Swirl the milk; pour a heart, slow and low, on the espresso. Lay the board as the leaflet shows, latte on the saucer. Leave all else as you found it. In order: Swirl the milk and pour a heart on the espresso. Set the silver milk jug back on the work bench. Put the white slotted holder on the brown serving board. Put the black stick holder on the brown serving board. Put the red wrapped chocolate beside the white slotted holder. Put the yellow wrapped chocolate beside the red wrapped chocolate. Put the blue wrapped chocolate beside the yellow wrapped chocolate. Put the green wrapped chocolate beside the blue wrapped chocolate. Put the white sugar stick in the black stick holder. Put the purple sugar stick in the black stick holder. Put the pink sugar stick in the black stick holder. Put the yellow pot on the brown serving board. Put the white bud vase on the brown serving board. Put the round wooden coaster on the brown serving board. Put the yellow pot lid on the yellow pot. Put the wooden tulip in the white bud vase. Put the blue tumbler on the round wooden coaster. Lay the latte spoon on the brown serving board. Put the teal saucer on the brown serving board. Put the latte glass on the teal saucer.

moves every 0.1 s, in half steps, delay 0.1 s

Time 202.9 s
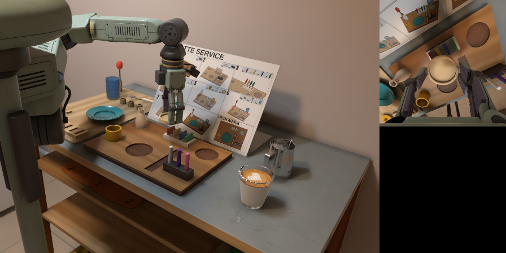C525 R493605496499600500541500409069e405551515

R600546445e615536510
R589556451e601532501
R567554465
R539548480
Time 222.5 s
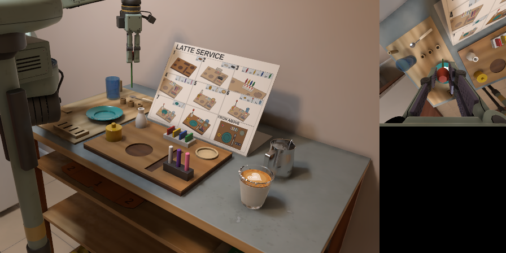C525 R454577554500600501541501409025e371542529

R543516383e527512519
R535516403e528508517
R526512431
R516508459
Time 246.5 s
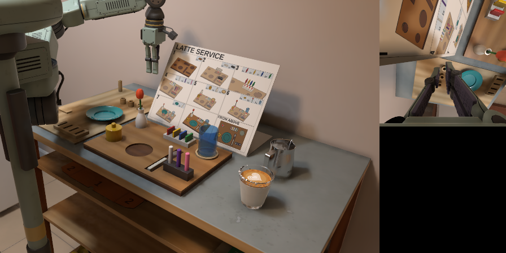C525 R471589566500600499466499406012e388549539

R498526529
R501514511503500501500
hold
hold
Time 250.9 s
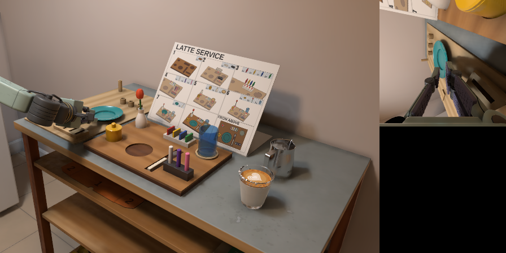C525 R422620520525541588489591460012e322567481

hold
hold
hold
hold
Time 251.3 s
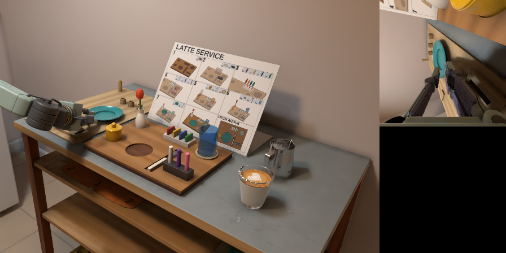C525 R422621520525540588489592461012e322567481

R499500503
hold
hold
hold
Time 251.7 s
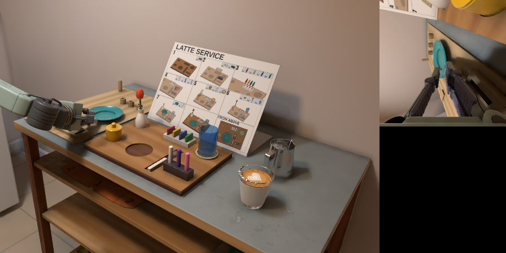C525 R422621520525540588489592461012e322567481

R504508507
R506516515
R508520523501500502500
R509518525
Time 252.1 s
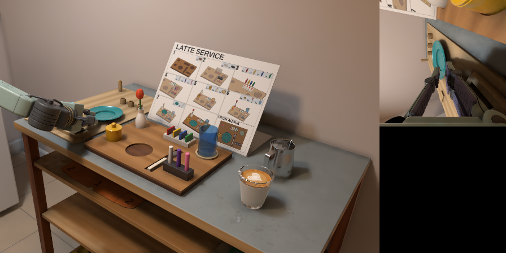C525 R423622522525540588489592461012e323569482

R509516525
R507512521
hold
hold
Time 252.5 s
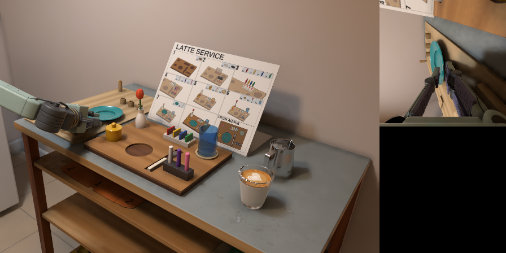C525 R424625527525540588489592462012e325571483

R500500500
R500500500500502500488
hold
hold
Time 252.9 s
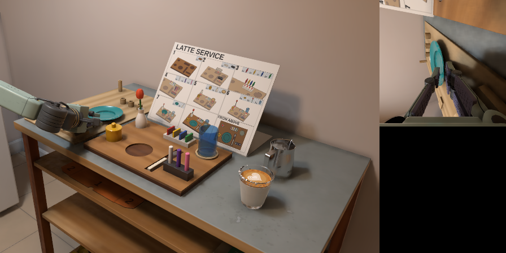C525 R424626527525540588488592462012e324571483

hold
hold
hold
hold
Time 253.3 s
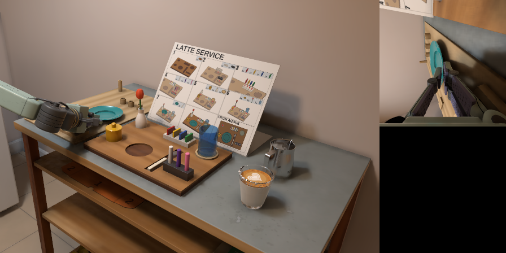C525 R424626527526540588488592462004e324571483

hold
hold
hold
hold
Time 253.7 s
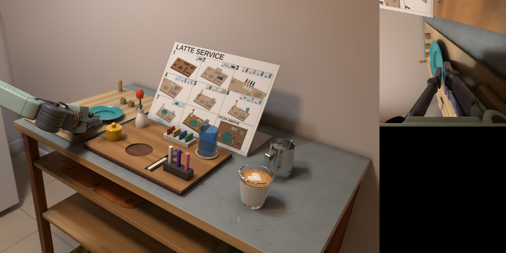C525 R424626527526540588488592462004e324571483

hold
hold
hold
R500494500
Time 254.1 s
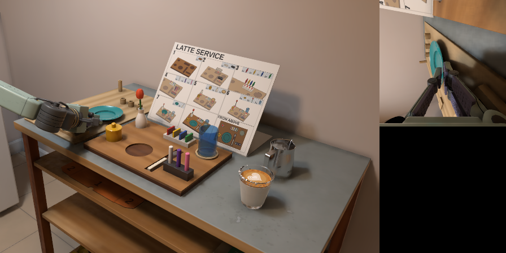C525 R424626527526540588488592462004e324571483

R500486500
R500476500
R502464499
R505442497
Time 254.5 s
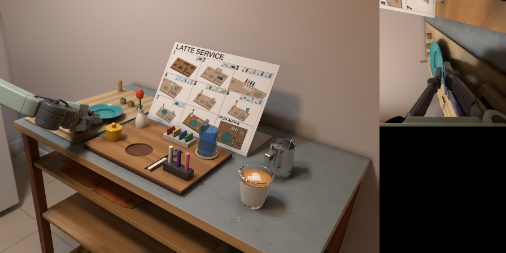C525 R424623527526540588488591461004e324569482

R513420495
R524406482e516442491
R536400466e530438492
R547410449500500500500e546452500
